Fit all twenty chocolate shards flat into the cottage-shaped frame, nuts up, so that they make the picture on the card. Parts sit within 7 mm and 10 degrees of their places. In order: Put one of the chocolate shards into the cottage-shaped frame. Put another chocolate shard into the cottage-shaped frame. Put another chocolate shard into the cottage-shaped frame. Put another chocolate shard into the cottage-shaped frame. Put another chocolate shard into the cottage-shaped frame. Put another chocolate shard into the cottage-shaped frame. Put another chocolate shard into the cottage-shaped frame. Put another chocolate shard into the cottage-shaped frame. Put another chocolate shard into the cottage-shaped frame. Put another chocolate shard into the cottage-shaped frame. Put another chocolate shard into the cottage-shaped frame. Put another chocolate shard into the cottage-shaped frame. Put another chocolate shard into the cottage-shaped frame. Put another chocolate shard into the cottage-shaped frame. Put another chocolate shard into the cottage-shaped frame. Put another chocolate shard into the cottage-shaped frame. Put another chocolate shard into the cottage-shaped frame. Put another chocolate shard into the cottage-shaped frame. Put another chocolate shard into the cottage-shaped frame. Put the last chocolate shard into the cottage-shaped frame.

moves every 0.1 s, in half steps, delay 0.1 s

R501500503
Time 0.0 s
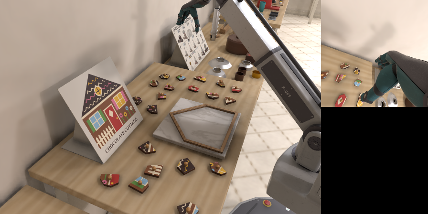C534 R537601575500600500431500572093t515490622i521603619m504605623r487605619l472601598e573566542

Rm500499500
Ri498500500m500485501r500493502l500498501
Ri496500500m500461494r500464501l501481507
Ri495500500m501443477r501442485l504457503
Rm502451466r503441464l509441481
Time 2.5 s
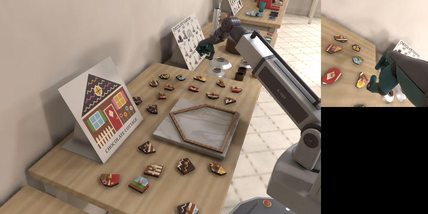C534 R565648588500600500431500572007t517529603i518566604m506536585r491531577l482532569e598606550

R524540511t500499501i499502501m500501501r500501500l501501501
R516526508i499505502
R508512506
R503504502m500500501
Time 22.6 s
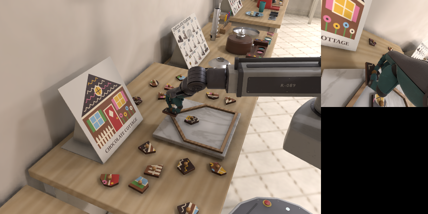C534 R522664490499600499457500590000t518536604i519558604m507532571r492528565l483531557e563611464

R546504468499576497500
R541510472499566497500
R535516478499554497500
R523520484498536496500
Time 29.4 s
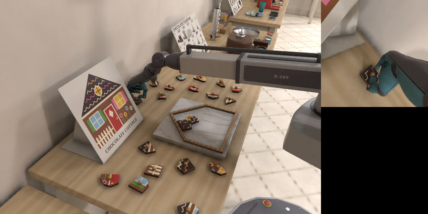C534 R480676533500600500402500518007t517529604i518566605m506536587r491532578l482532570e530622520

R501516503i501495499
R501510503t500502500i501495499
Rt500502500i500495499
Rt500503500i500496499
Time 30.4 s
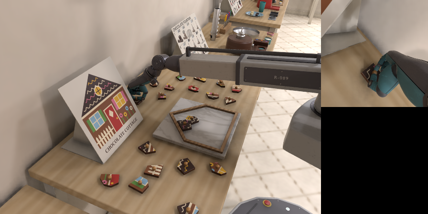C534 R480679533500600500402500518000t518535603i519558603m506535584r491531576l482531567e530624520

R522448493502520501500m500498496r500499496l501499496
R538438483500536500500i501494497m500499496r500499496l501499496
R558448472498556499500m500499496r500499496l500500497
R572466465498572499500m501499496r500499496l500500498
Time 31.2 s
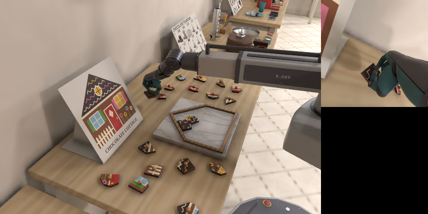C534 R500664523499600499435500576000t518536604i519558604m507531574r492529567l483530558e545612496

R584500463499584497500m500501498r500500497
R582502461499582497500
R582502461499582497500
R582502461499582497500
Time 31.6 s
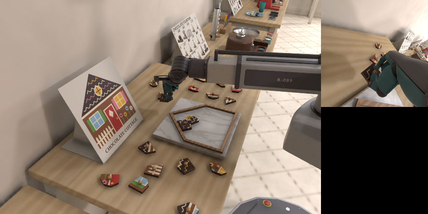C534 R515664516498600499481500598000t518536604i519558604m507532571r492529565l483531557e549611481

R582502461498582496500
R578504464498580496500
R570510468498572496500
R558516472498558496500
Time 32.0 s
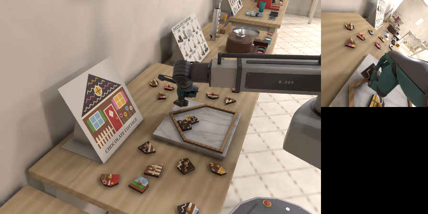C534 R532664508497600500539501592000t518536604i519558604m507532571r492529565l483531556e551611475

R540522481498540496500
R523526491498524499500
R510518500498512499500
hold
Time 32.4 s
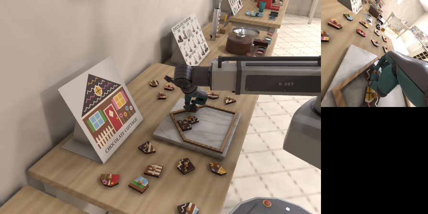C534 R543668502498600501571501571000t518536604i519558604m507532571r492529565l483531556e552615474

hold
hold
hold
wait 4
R501506498500496500500
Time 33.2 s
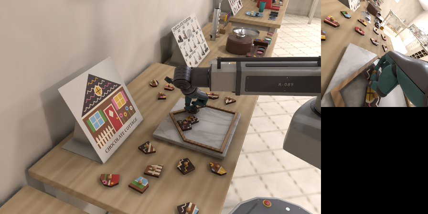C534 R544669502499600500572501570000t518536604i519558604m507532571r492529565l483531556e551615475

R501510498500494500500
R503510499
R502508501
R501510503
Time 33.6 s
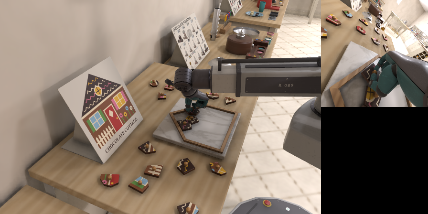C534 R544671501499600500570501571000t518536604i519558604m507532571r492529565l483531556e552617474

R499510502
R499510502
R499508502
R501506503
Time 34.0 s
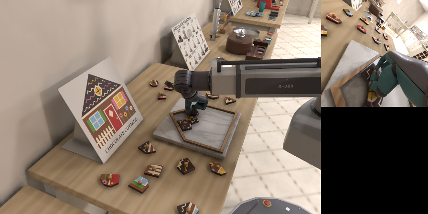C534 R544673501499600500570501571000t518536604i519558604m507532571r492529565l483531556e552618474

R501504503
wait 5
R501502503t500502499i501497499r500500499
Rt500500499i500501500r500500501l500500501
Rt500499500r499500500l500500499
Rt500499500r500500499l500500499
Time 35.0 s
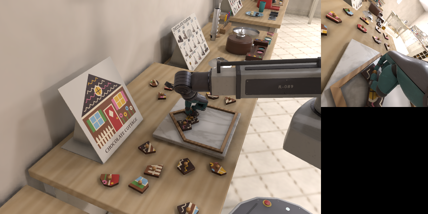C534 R544674501498600500570501571000t518536604i519560604m507532571r492529566l483531557e552619474

Rt500499500i500501500r500500499l501500500
Rt500498500l500500501
R499500504t500495500i499506501m500500501r500500501
R499496504t499490500i498510502m500501508r500500503l500500506
R501492503t500493500i498511502m499502511l500500509
R501486503t500498500i499506501m499502510r500502508l500501510
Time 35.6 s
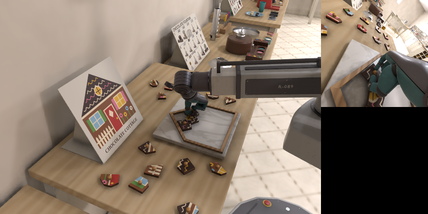C534 R544674502498600500570501571005t518529604i518565604m507532573r492529567l483531558e552619474

R498476506500498500500i499500500m499503508l500501505
R494468513500494500500i500497500m500501503r499502506l500502504
R480470537500480500500m500501503l500501502
R465476566500464500500m500501502r500501503l500501502
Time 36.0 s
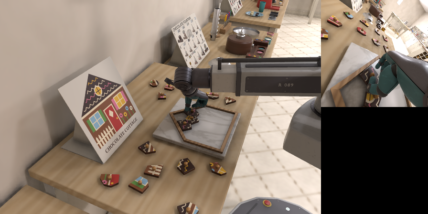C534 R543669502498600500569501573011t518527604i517570605m506535584r492531575l482532566e552615474

R451488590500450500500
R441496605500440500500l500500503
R436500611502434501500
R437500614502432501500
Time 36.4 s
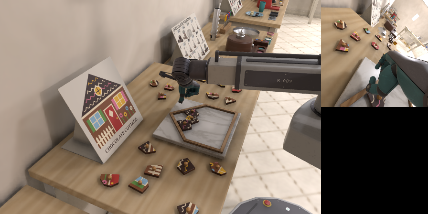C534 R535666516499600499547501588010t518527604i517568605m506536586r492532578l482533568e550613485

R437500614502432501500
R436500616502434501500
R436500616502434504500
R437502614502434504500
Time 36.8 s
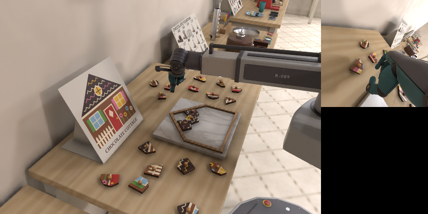C534 R520666542501600498495502600010t518527604i517568605m506536586r492532578l482533570e548613505

R438504613501434503500
R440508609502436501500
R449518593503446502500
R460528572502458504500
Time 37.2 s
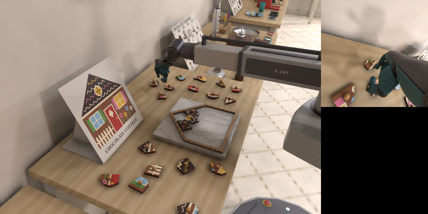C534 R509667562501600498455502589010t518527604i517568605m506536586r492532578l482533570e544613530

R476532546501474503500
R489530524501488503500
R497520508501496503500
hold
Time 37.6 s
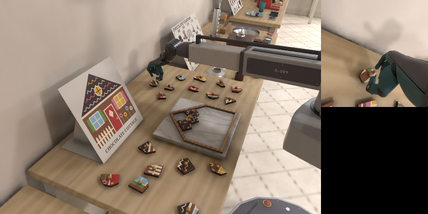C534 R501673576501600500433501574010t518527604i517568605m506536586r492532578l482533570e542619542

hold
hold
hold
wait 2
R501510503t500503500i501496499
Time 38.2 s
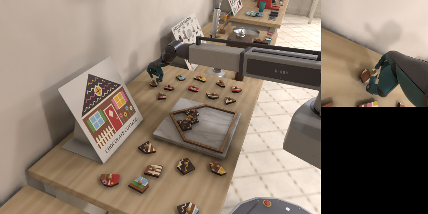C534 R501674576500600500433500574010t518527604i517568605m506536586r492532578l482533570e542620542

R502518504t500505500i501495499
R502522504i501495499
R501522503i501495499
R501516503i500495499
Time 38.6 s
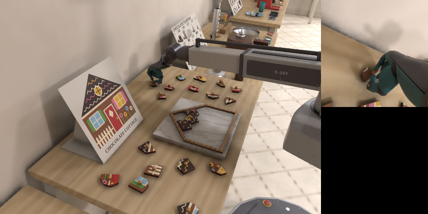C534 R502678576500600500433500574003t518531604i519563605m506536586r492532578l482533570e542623543

R502510501t500502500i500496499
R502504501t500503500i500496499
Rt500504500i501496500
Rt500500499i500500501
Rt500502499i500498499m500500499r500499498l501500499
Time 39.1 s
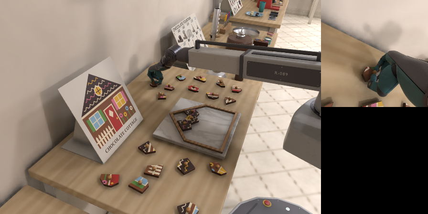C534 R502679576500600500433500574000t518534604i519558604m506536586r492532578l482533570e542625543

R502498501t501504497i501496497m500498496r500499496l501499496
R502492501
R500478500500498500500t500505498i501494497m500498496r500499496l501499496
R502466497500496500500m500498496r500499496l501499496
R511448481500484500500m501499496r500499496l501500496
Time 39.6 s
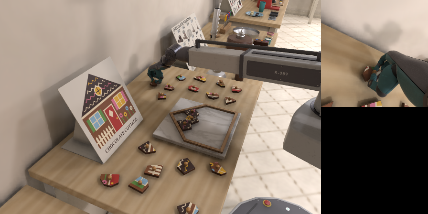C534 R502677576500600500432500574000t518536604i519558603m506534582r492531575l483531566e542623543

R521438459500470500500m501499496r500499496l501500496
R536448430500448500500m500499496r500499496l501500496
R547466406497430501500m500499496r500499496l501500496
R553486393497420501500m500499496r500499496l500500497
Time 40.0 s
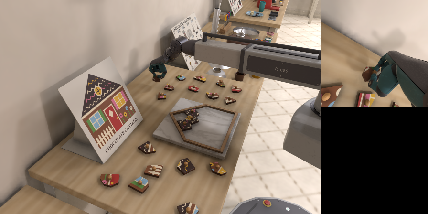C534 R505666567500600501418500557000t518536604i519558604m507533577r492529570l484531560e549614539

R553496391497418501500m500499496r500500496
R553500391497418501500
R554500389496416499500m500500497r500500497
R554500389496416499500
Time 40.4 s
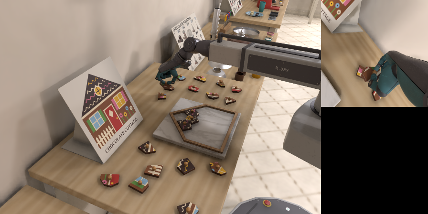C534 R516664545500600501400500504000t518536604i519558604m507531572r492529566l483531557e563612531

R554500389496416499500
R554500389497418498500
R553500391497418498500
R553500391497416498500
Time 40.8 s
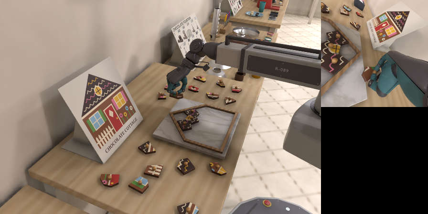C534 R527664521500600501415501447000t518536604i519558604m507532570r492528565l483531557e568611523

R554500389497416498500
R553502391497418498500
R550502394498422496500
R544508407498430496500
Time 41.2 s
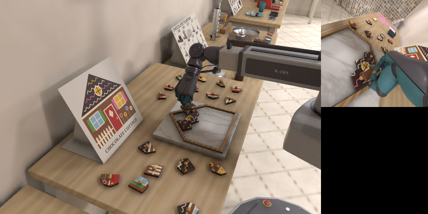C534 R538664498500600501459501409000t518536604i519558604m507532570r492528565l483531557e567611511

R539514422497442498500
R527522450497460498500
R515524474497478498500
R506518492
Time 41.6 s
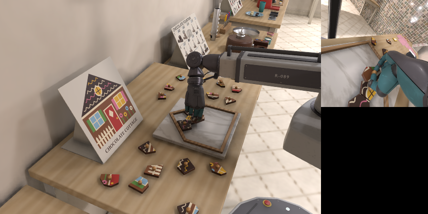C534 R546667481501600501500501400000t518536604i519558604m507532570r492528565l483531557e564613498

R501508498498498499500
hold
hold
hold
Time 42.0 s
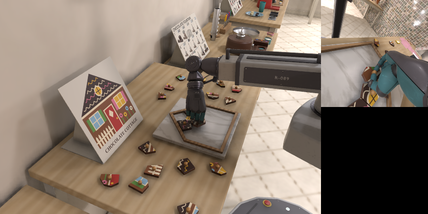C534 R547669480501600500503500400000t518536604i519558604m507532570r492528565l483531557e564615497

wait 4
R499502502502500501500
R499506502
R500508500
R499510502
R501510503
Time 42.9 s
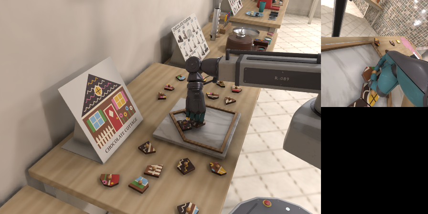C534 R546671480501600501503501400000t518536604i519558604m507532570r492528565l483531557e564616496

R501510503
R501508503
R499508504
R499506504
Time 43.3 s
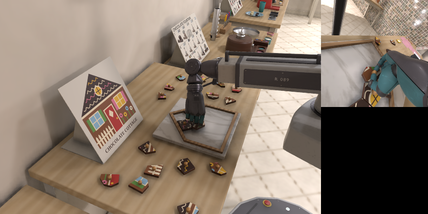C534 R546672480501600501503501400000t518536604i519558604m507532570r492528565l483531557e563618496

hold
R499502502
hold
hold
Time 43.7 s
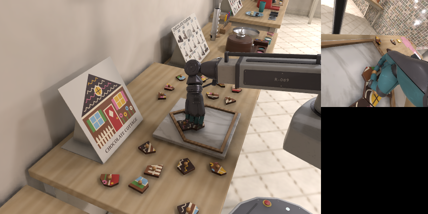C534 R546674480501600501503501400000t518536604i519558604m507532570r492528565l483531557e563619496

R501498503
hold
hold
hold
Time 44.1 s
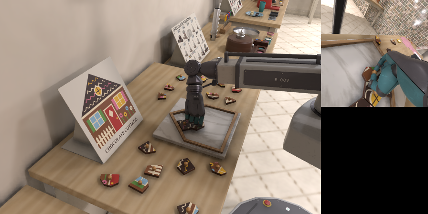C534 R546674480501600501503501400000t518536604i519558604m507532570r492528565l483531557e563619496

R501500503t500502498i501497498
R501502503t501500500i500499500r500500499
Rt500499500i500501500r500499500
Rr499500500
Rt500498500i500501500r500500499
Rt500498500
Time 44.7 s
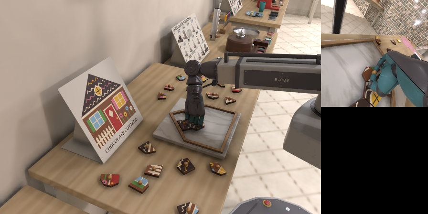C534 R546674480501600501503501400000t518535604i519560604m507532570r492528565l483531557e563619496

R501498503t500494500i499505501m500500501r500501500
R501496503t500492501i498510501m500502508r499501505l500500502
R501490503t499495501m499503512r500500506l499500509
R501486503t499498499i499504500m499503512r500500506l499500506
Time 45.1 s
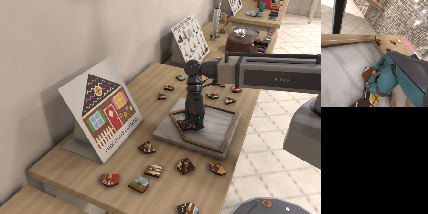C534 R546673480501600501503501400008t518527605i518567605m507533575r492529568l483531558e563619496

R500476500m500501503r500502507l500501509
R498466496t500500499i500499500m500501503l500501506
R486460474500504500500m500501503r499502504l500501506
R473464448500508500500i500499500l500501502
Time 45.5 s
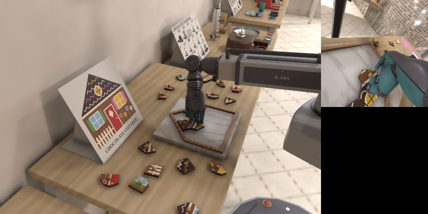C534 R546669479501600501503501400010t517527604i517569605m507534582r492530576l482531568e563615496

R458478420500512500500m500501503l500501502
R448490402500514500500m500501502
R442498393497516501500
R440500389496516502500
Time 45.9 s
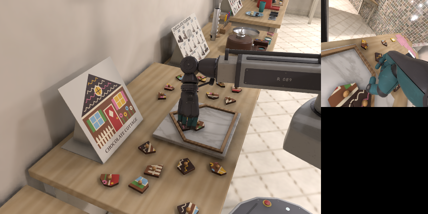C534 R536664461502600502494502400011t517527604i517569605m506536587r491531578l482532570e558610483

R440500389498518503500
R441500387498518503500
R441500387496518502500
R440500389496516502500
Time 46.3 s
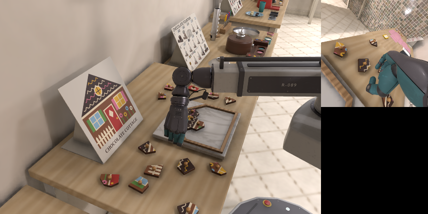C534 R525664440501600502484502401011t517527604i517569605m506536587r491531578l482532570e550610464

R442500390498516503500
R443498391498516503500
R447498401498516503500
R454500415498514503500
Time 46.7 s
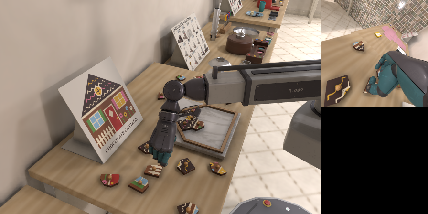C534 R512663414501600501471501404011t517527604i517569605m506536587r491531578l482532570e542611445

R465500438497510501500
R476500457497506501500
R486498478499504502500
hold
